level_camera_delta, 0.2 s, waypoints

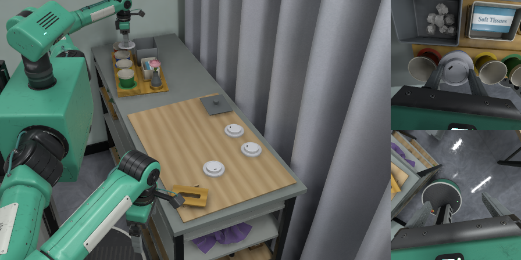R -120 821 622, -1 100 0, -19 0 -98, 110. L -346 923 1864, 0 100 -1, 13 -1 -99, 54. Base. Camera 1080, 0 63 78, 100 -1 0

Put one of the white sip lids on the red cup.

R500499500500500500500 L493504513502500499499 B500500499
